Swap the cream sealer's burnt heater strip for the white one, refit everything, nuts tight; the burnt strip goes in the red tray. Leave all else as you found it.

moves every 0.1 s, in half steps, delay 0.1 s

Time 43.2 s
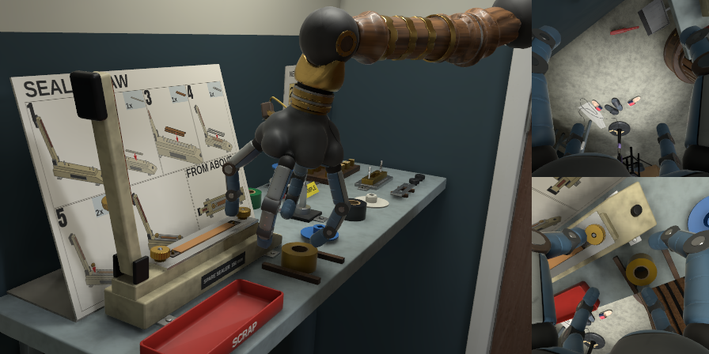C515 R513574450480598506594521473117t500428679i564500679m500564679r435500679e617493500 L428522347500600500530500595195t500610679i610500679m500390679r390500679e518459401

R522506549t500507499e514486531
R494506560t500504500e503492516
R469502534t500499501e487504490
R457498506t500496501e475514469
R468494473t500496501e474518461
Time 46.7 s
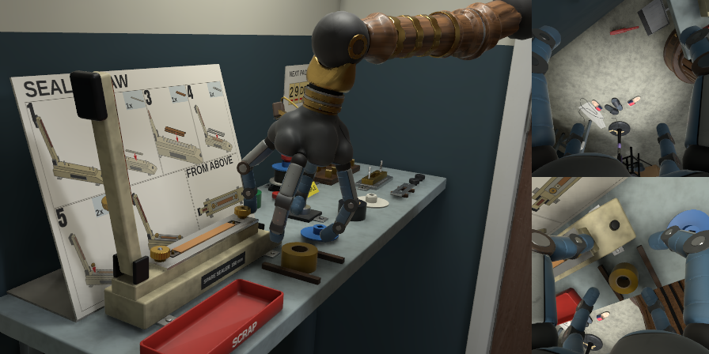C515 R515575459480598506594521473108t500437678i564500679m500564679r435500679e618490507 L428521348500600500530500595195t500610679i610500679m500390679r390500679e517458401

R489492450e479516463
R515492450e493510479
R538496463t500505499e506500499
R547500497t500507499e516490521
R543504527t500505499e520484535
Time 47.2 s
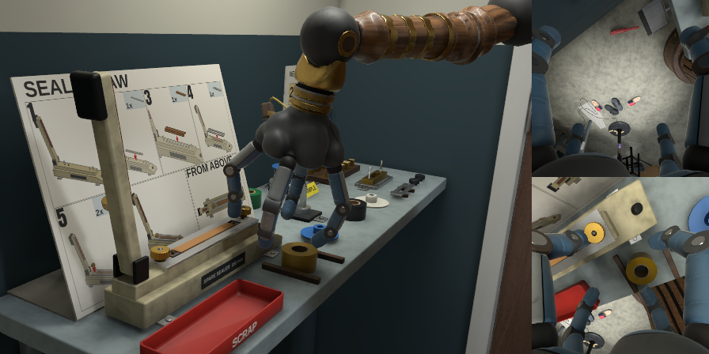C515 R514574450480598506594521474113t500432679i564500679m500564679r435500679e615492502 L428522347500600500530500595195t500610679i610500679m500390679r390500679e518459401

R528506529
hold
Rt500498501
hold
hold
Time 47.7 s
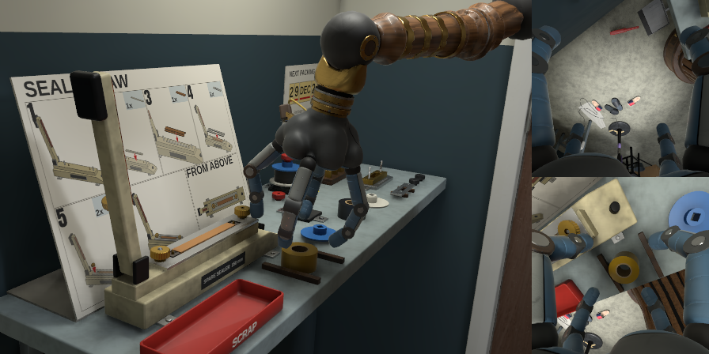C515 R519575454480598506594521473108t500437678i564500679m500564679r435500679e619490507 L428521348500600500530500595195t500610679i610500679m500390679r390500679e517458401

R504498498
hold
R502498499
hold
hold
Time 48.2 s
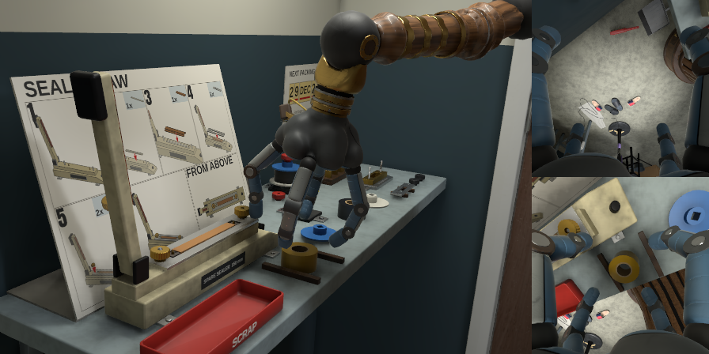C515 R519575454480598506594521473109t500436679i564500679m500564679r435500679e619490507 L428521347500600500530500595195t500610679i610500679m500390679r390500679e518459401

hold
R511494480
R514492459
R493494435e481524447
R464498415e468536409
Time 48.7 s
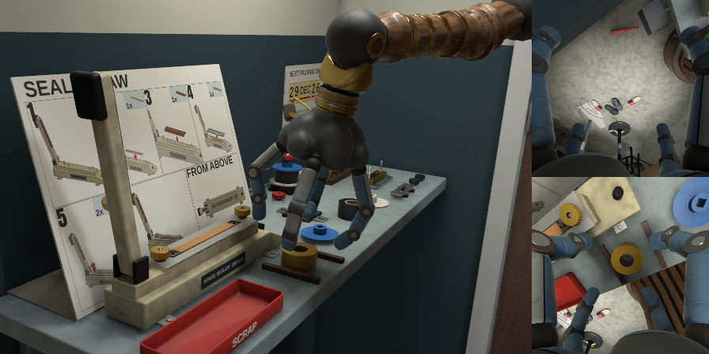C515 R521574448480598506594521473109t500436679i564500679m500564679r435500679e618490506 L428521348500600500530500595195t500610679i610500679m500390679r390500679e518459401

R451498406e461538388
R451498406e468534379
R454498411e479528374
R457498418e486520370
R464498429
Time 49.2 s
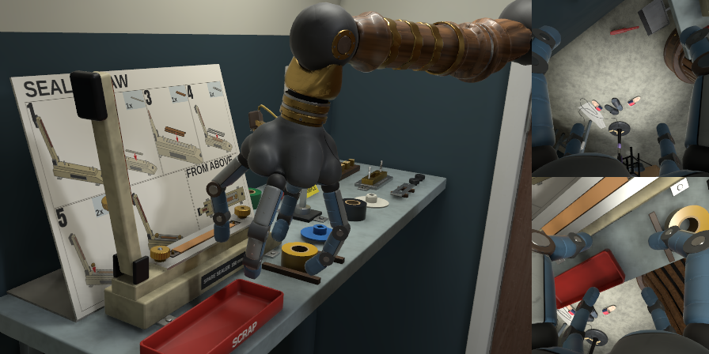C515 R507574423481598506594520473109t500436679i564500679m500564679r435500679e610499477 L428522347500600500530500595195t500610679i610500679m500390679r390500679e518459401

R472498438
R475498443
R470500452e497490376
R460502465e483482389
R458502484
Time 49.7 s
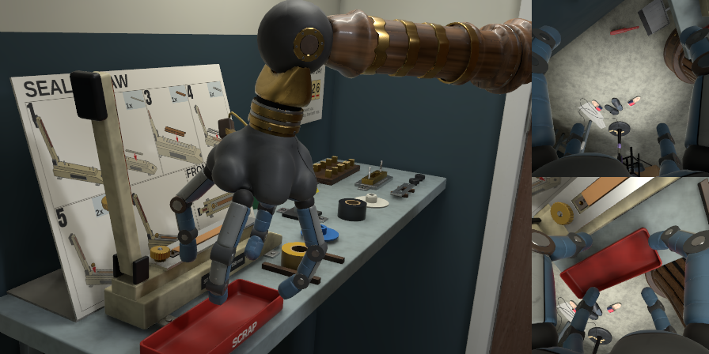C515 R498575408481598505594520473109t500436679i564500679m500564679r435500679e610500442 L428522347500600500530500595195t500610679i610500679m500390679r390500679e518459401

R466502502
R485500520
R511496530
R520494539
R501494552t500498500
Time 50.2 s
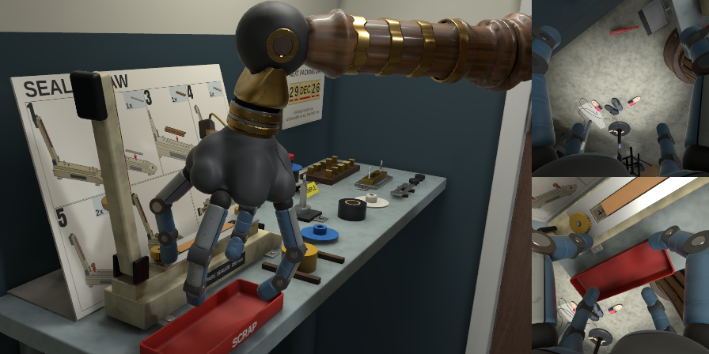C515 R493575409480598506594521474107t500438679i564500679m500564679r435500679e608498433 L428522347500600500530500595195t500610679i610500679m500390679r390500679e518458401

R479496542
R461500522t500493500
R457504491t500490501
R470504458t500489501
R497500444
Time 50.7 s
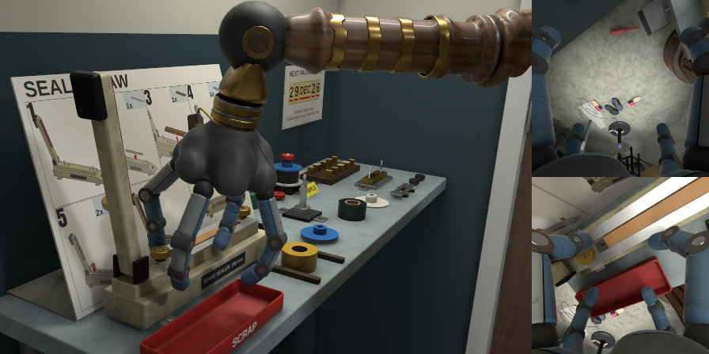C515 R487575415480598506594520472112t500433679i564501679m500564679r435500679e604496429 L428522348500600500530500595195t500610679i610500679m500390679r390500679e517458401

R528498455
R545498482t500503500
R545496517t500505500e525518557
R530494542t500505500e512516556
R502496558t500504500
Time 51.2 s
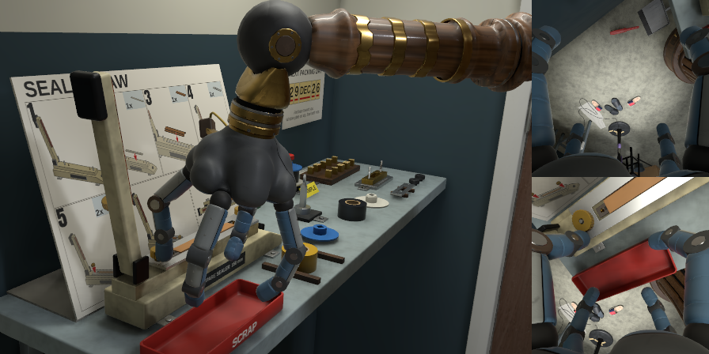C515 R493574408479598506594522475111t500434679i564500679m500564679r435500679e608498432 L428521347500600500530500595195t500610679i610500679m500390679r390500679e518459401

R477498547
R460502522t500496501
R458504490t500492501
R472502458t500492501
R497500444t500495501
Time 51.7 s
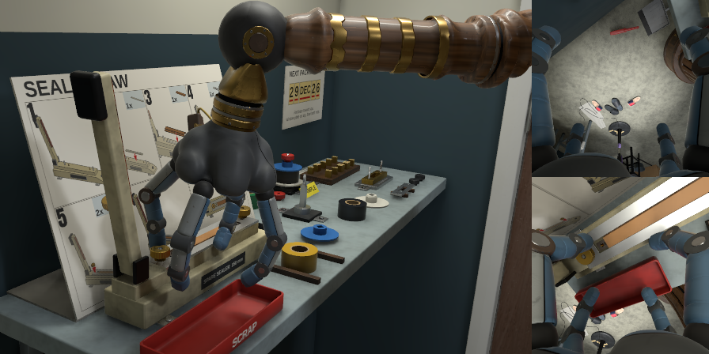C515 R487575416480598506594521472111t500433679i564501679m500564679r435500679e604496429 L428522348500600500530500595195t500610679i610500679m500390679r390500679e517458401

R527498453t500502500
R544498480t500505500
R545496517t500506499
R530496542t500505499
R502496558t500503499
